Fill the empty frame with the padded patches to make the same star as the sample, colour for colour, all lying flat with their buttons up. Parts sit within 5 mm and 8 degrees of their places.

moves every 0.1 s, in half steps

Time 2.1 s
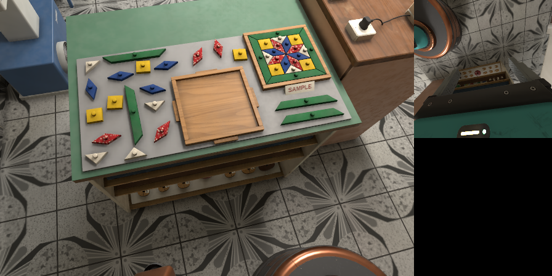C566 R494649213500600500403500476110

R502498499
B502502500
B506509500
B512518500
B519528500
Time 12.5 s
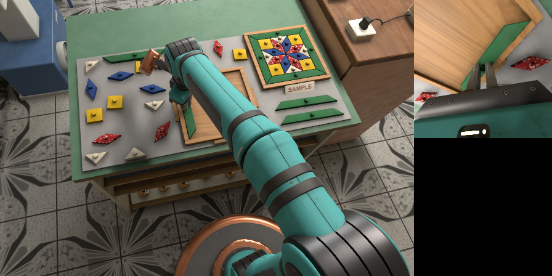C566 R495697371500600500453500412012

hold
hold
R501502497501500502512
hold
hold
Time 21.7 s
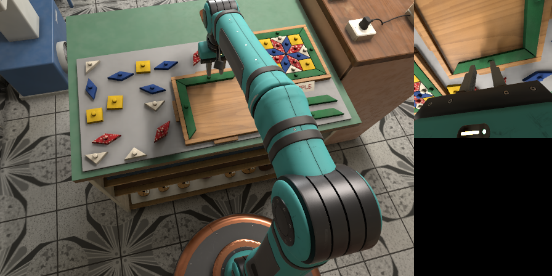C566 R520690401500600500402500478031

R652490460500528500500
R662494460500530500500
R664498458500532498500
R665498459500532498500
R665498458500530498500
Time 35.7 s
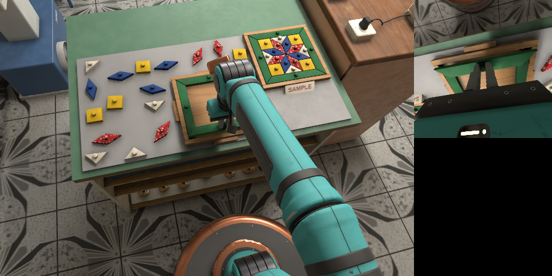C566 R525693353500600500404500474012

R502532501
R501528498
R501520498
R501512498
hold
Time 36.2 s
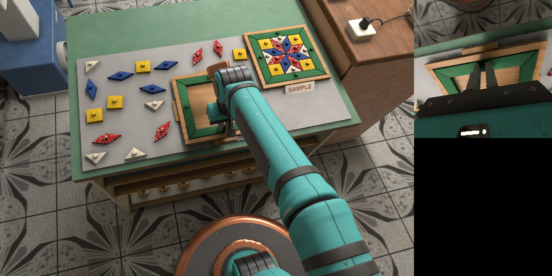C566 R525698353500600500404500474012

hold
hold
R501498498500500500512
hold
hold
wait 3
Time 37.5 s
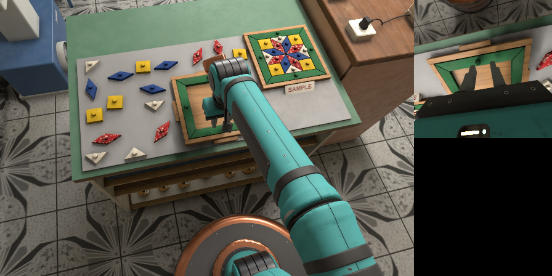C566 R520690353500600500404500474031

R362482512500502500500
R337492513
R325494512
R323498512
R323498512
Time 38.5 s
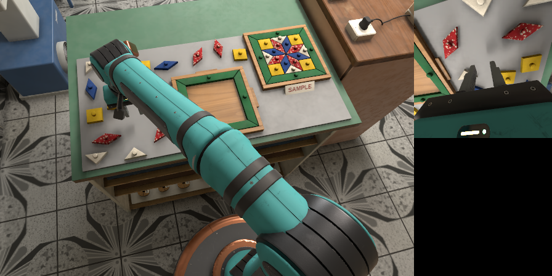C566 R452689359501600500403501475031

R325502513
R342508512
R366512509
R401514508
R434512506
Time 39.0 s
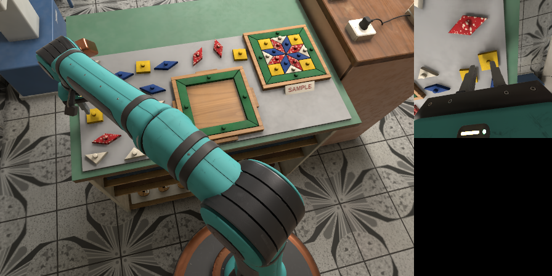C566 R424691361501600500403501476031

R464506503
R485502500500502502500
hold
hold
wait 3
R504496499
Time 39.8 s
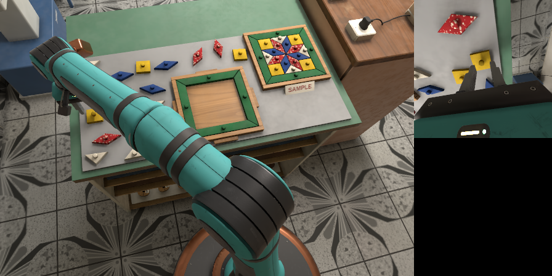C566 R421692362500600500403500477031

hold
hold
R504496499
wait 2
R506516501
R508532502
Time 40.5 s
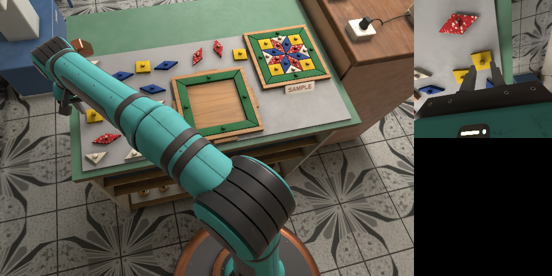C566 R421692362500600500403500477031

R508540502
R506532501
R504520499
hold
R502502499
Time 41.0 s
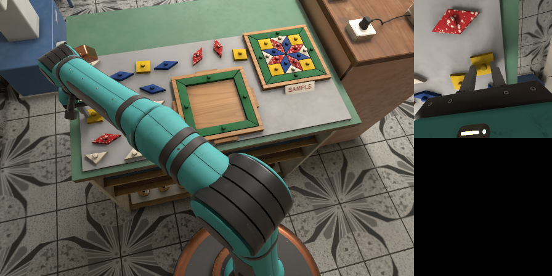C566 R422699362500600500403500477031

hold
R502498500500500500469
hold
hold
hold
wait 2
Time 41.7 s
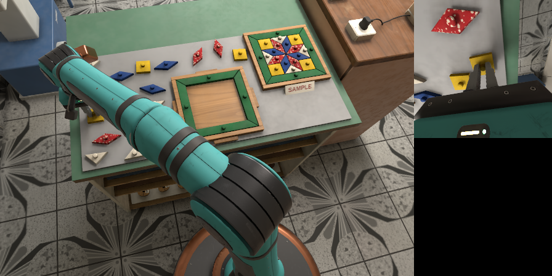C566 R422699362500600500403500477012

R502468499
R505440497
R521422497
R544426496
R590448495
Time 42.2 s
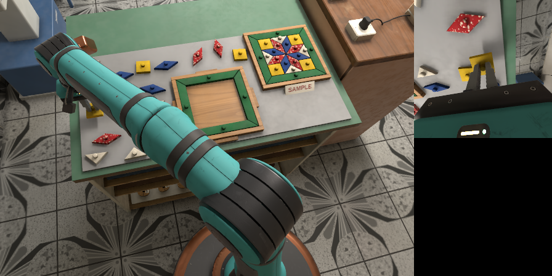C566 R426688362500600500403500477012

R631466495
R661482492
R673490493
R675494491
R677496492
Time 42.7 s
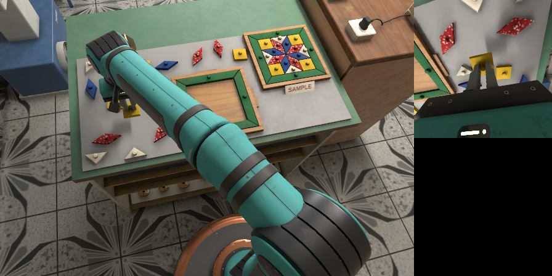C566 R457686361499600499403499477012

R677498492
R677498494
R677502494500498498500
R673504493
R656514493
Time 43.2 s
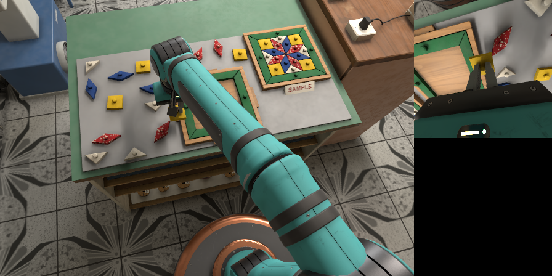C566 R492686360499600499403499476012

R633524494
R598526496
R565522496
R536512497
hold
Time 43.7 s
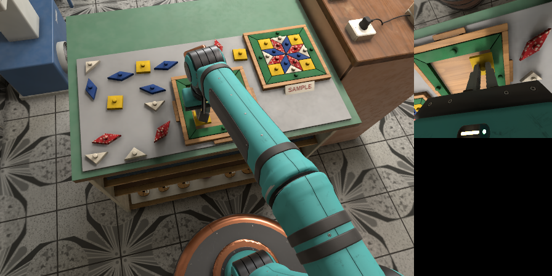C566 R508690359500600500403500476012

hold
hold
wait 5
R498512500
R498524500
R499532498
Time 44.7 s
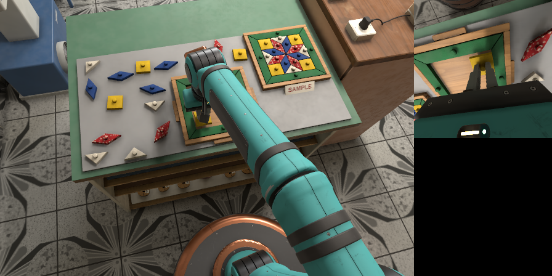C566 R508692359500600500403500476012

R500532498
R500526498
R500520498
hold
R500504498
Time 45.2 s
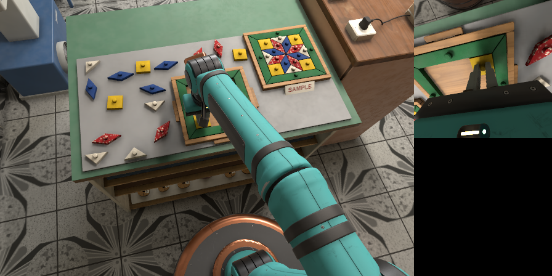C566 R508698359500600500403500476012

hold
hold
R500500498500500500512
hold
hold
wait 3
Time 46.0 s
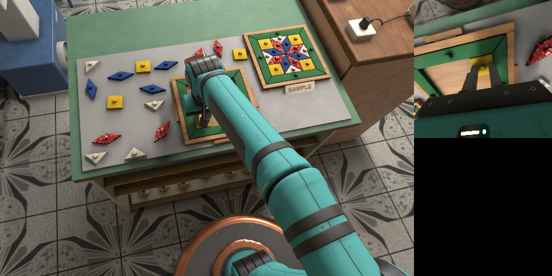C566 R508698359500600500403500476024

R500474498
R498454501502500500507
R483444518
R462454538
R428472573
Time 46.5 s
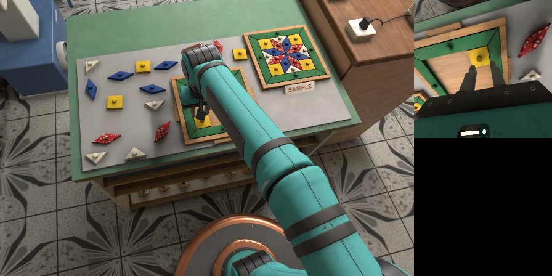C566 R505690362500600500403500476031

R402486597
R385494616
R377496620
R377496622
R377498622
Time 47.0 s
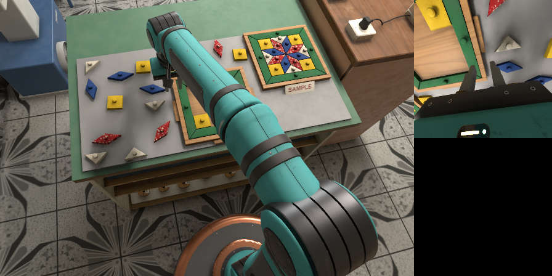C566 R482689386500600500403500476031

R376500624
R377502622
R390508610
R406514594
R431514567
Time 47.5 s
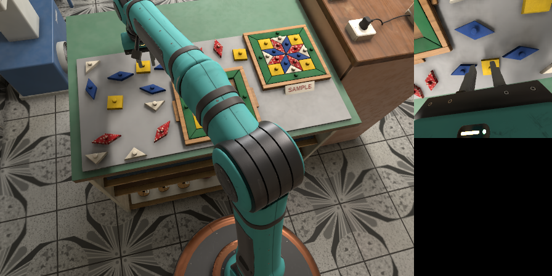C566 R459691408500600500403500476031

R456512545
R478504523
R491500510
hold
R500498500500502500500
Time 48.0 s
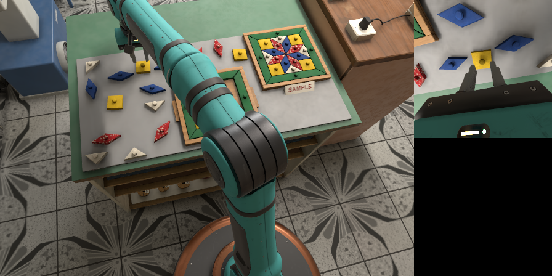C566 R455692413500600500403500476031

hold
hold
hold
R505514497
R507532498
R509540498
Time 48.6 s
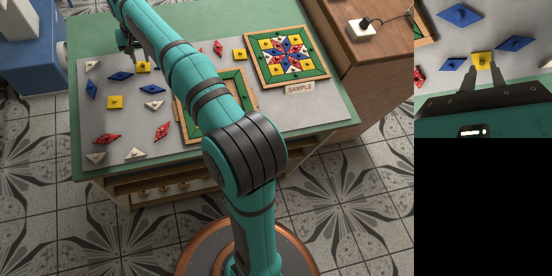C566 R455694413500600500403500477031

R506534499
R505520497
hold
hold
hold
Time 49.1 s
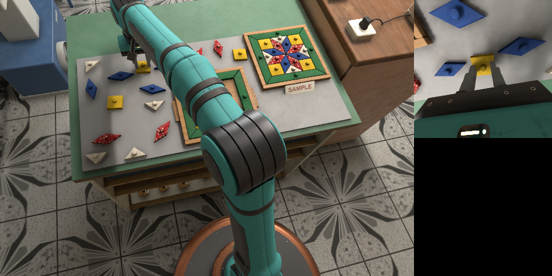C566 R455699412500600500403500477031

R502496499500500500469
hold
hold
hold
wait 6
R504468499
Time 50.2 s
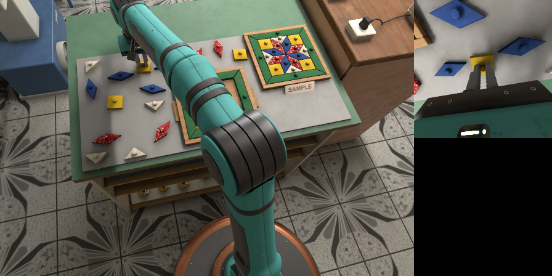C566 R455699412500600500403500477012

R506440499
R516422492500498500500
R535428482
R569450463500496500500
R602468445500494500500
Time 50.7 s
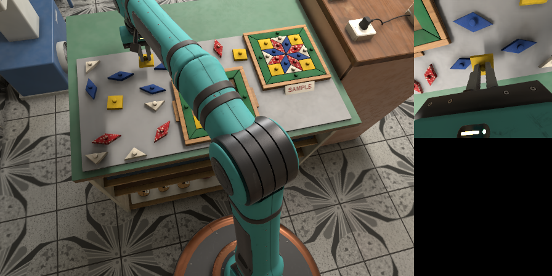C566 R462687409500600500403500475012

R627480431500492500500
R637488426500490500500
R639498426500490500500
R636506427500492500500
R623516433500492500500
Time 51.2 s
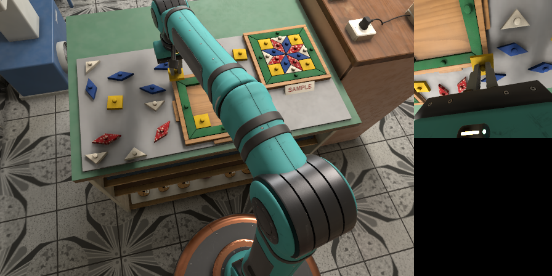C566 R488686395500600500405500469012

R604522443
R577522458501494498500
R551518473
R529510484
hold
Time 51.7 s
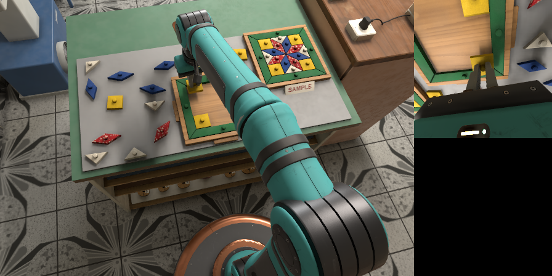C566 R501691388500600500406500467012

R503498497500500500500
hold
hold
R501498498
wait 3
R499510497
R499524497500502500500
R499534497
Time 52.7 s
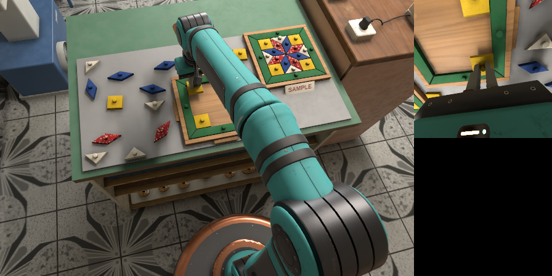C566 R501693388500600500406500467012

R501534498
R501526498
R501518498
R501510498
hold
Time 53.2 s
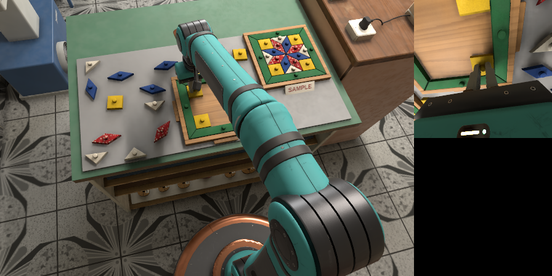C566 R501698388500600500405500467012

hold
R501500498500500500512
hold
hold
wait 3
R501476498
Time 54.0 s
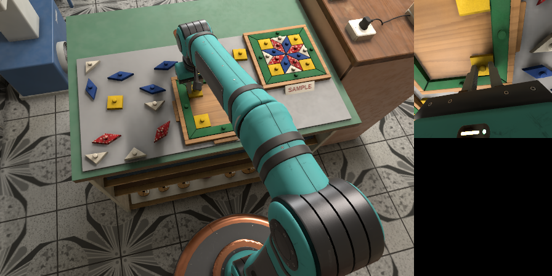C566 R501698388500600500405500467024

R496454499500500500507
R479444495
R453452490
R414470481500502500500
R381484476500506500500
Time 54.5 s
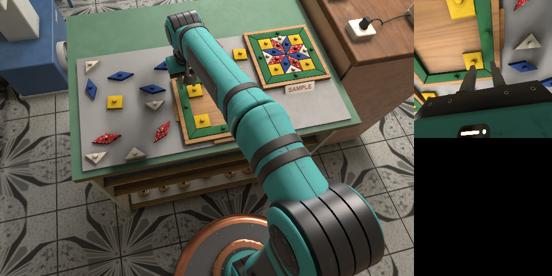C566 R493690386500600500405500468031

R360492471
R351496467500506500500
R349496468499506502500
R349496467499508502500
R349498468499508502500
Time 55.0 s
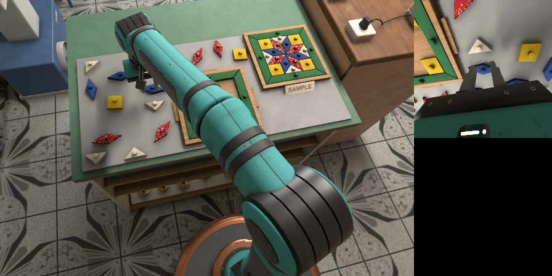C566 R463689380501600500404501472031

R351504467499506502500
R363508470499506502500
R385514475
R416514482499504502500
R443510487
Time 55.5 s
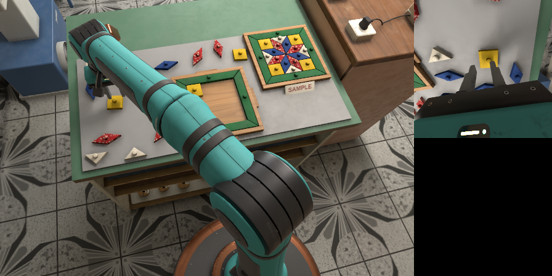C566 R438692375501600500403501476031

R471504493
R487502495
hold
hold
hold
R504514501
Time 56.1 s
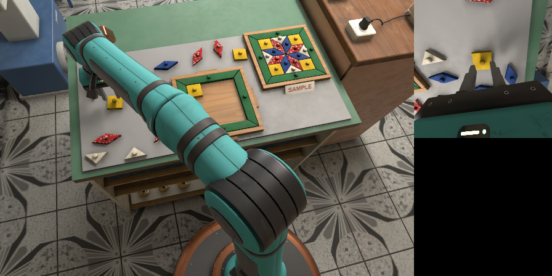C566 R436692375500600500403500476031

R506532501
R506540501
R504532499
R502518499
hold
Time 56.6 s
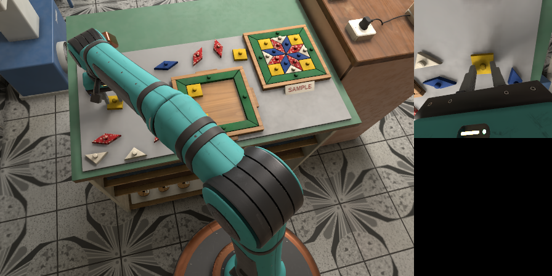C566 R436699375500600500403500476031

hold
hold
R502498499500500500469
hold
hold
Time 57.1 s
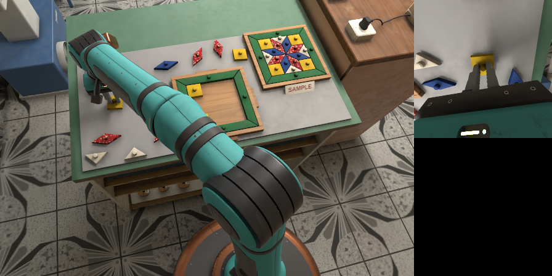C566 R436699375500600500403500476012

hold
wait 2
R502468500
R504440499
R521422497
R545426495
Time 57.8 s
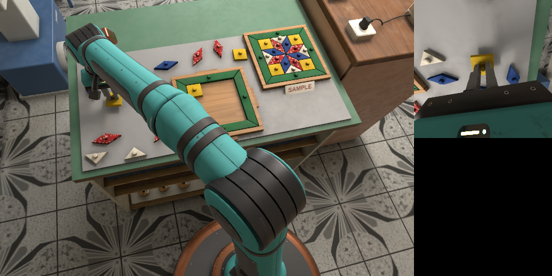C566 R437693375500600500403500476012

R591448492500496500500
R631468487500494500500
R663482483500494500500
R676490483500494500500
R679494483501494498500
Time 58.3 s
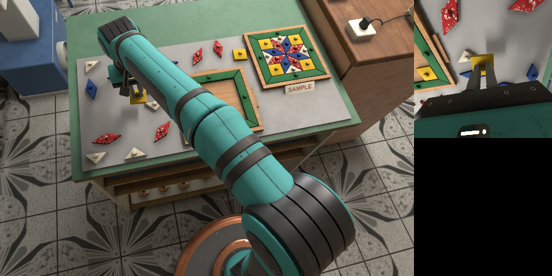C566 R461686373499600500404499473012

R679496484501492498500
R678498483501492498500
R679498483501492498500
R679498483501492498500
R678498482
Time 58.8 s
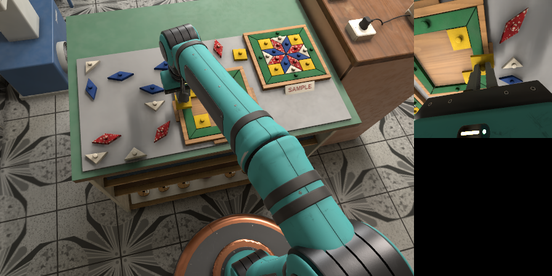C566 R496686370499600500405499468012

R679500483501494498500
R675504485501494498500
R658514486501492498500
R634524487
R598526490
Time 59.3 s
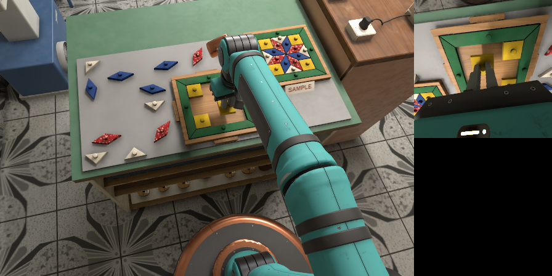C566 R529688367499600500407499464012

R565522493501498498500
R536512497501498498500
hold
hold
hold
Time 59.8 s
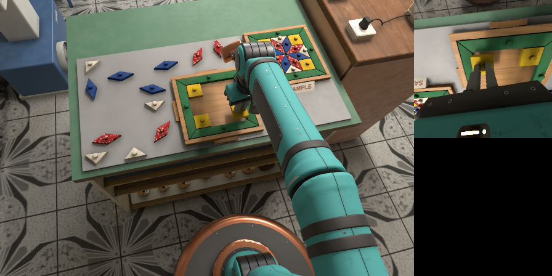C566 R538691366500600500407500463012

hold
R499510497
R498524499500498500500
R498532499
R498532499
R501526498
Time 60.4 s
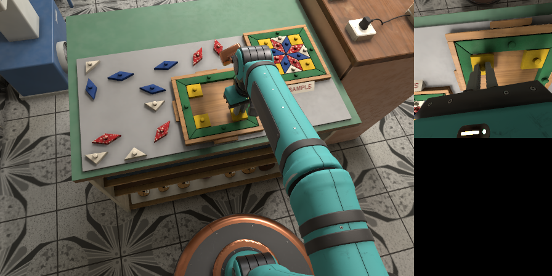C566 R538695366500600500407500462012

R501520498
R501512498
hold
hold
R499500497500500500512
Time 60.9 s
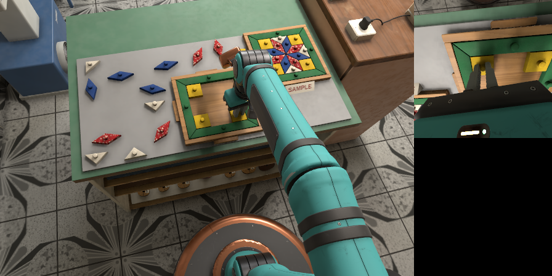C566 R538698366500600500407500462012

hold
hold
hold
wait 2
R501476498
R501454503500500500507
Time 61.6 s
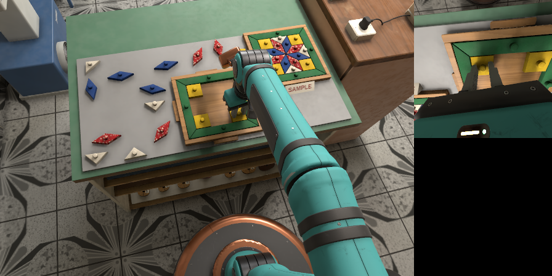C566 R538697366500600500407500462026

R502444520
R503454545
R506472585
R508484618
R511492641500498500500
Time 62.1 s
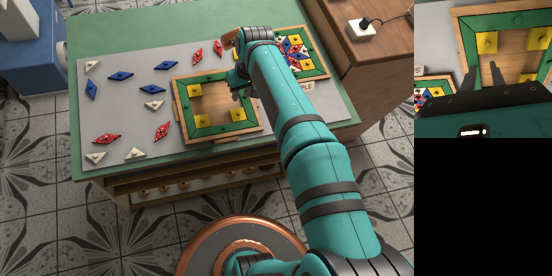C566 R539689380500600499408500462031

R512496648
R511498650
R511498648
R510500650503498499500
R512502646
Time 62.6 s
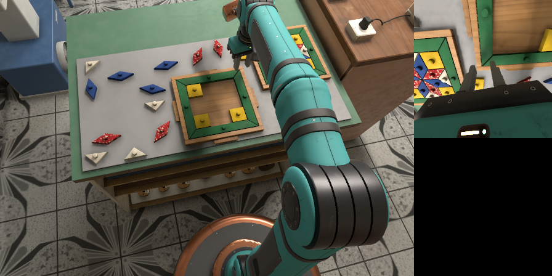C566 R541689410500600499408500461031

R511508633
R507514614502498501500
R505514583
R502510555
R501504529
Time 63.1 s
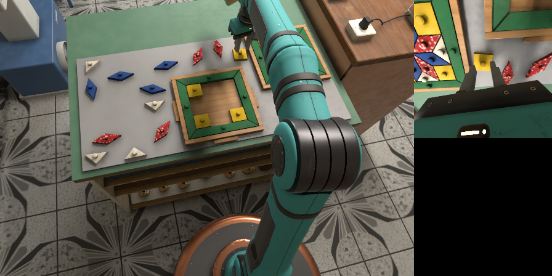C566 R542692430500600500408500460031

hold
R501500503
R501498498
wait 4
R496496498
hold
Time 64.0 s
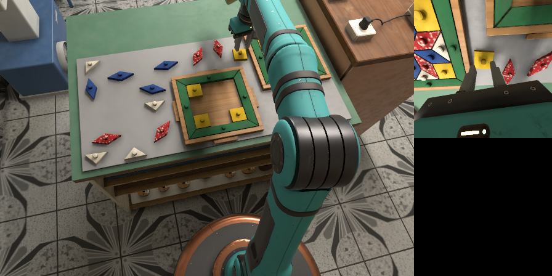C566 R542692431500600500408500460031

hold
hold
hold
R500516496
R500532496
R500540496
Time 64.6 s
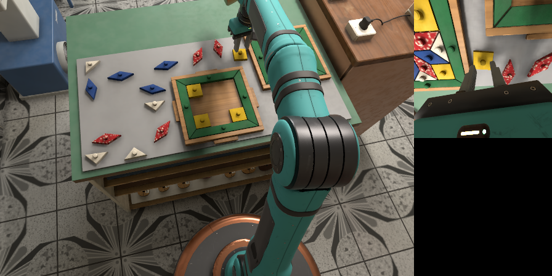C566 R542694431500600500408500460031

R499534497
R499520497
hold
hold
hold
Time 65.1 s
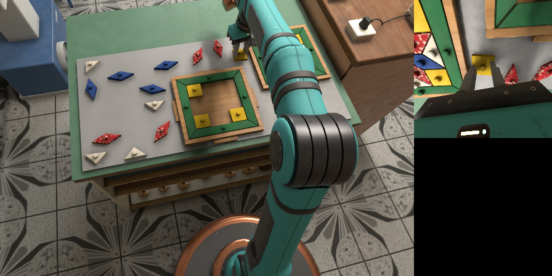C566 R542699431500600500408500460031

R500498500500500500469
hold
hold
hold
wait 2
R499468497
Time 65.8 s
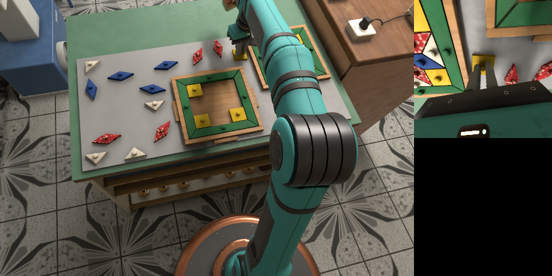C566 R542699431500600500408500460012

R498442495
R495424482500498500500
R489428465
R479448429500494500500
R465468397500490500500
